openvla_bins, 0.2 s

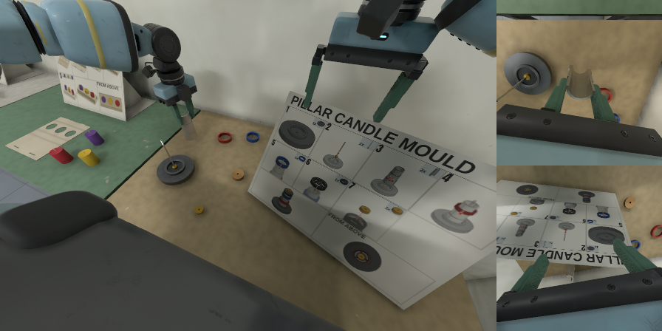R 169 -106 299, 0 64 77, -92 -29 24, 110. L -210 -162 563, 0 64 77, 58 -63 52, 40. Camera 451, 0 -64 -77

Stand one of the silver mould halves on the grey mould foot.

128 128 128 128 128 128 255 127 132 120 129 79 70 75
